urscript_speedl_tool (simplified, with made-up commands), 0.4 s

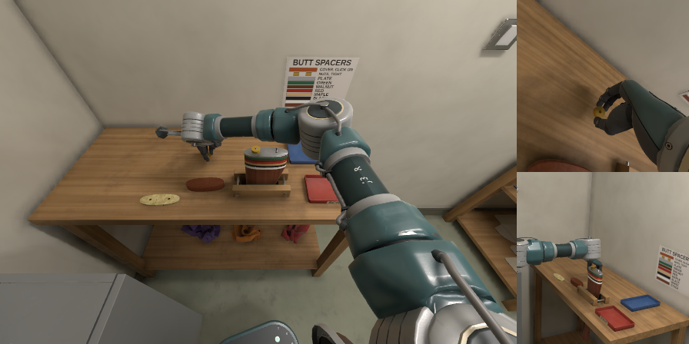R -183 501 528, -2 100 1, -3 -1 100, 19, tips 15 29 124, 24 63 125, 6 62 125, -10 41 58, -22 41 53. Base. Head -18 48. Camera 1368, 1 75 66, 100 -1 0

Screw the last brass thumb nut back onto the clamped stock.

speedl(in_tool([-0.003, -0.001, -0.198, 0.00, -0.01, 0.22]), a=5)
rq_move(246)
set_thumb([0.000, 0.006, -0.003])
set_index([-0.001, -0.004, 0.000])
set_middle([0.000, -0.004, -0.003])
set_ring([0.000, 0.000, 0.000])
set_little([-0.001, -0.001, 0.000])
set_base([0.000, 0.000, 0.000])
set_head([0.00, 0.00])
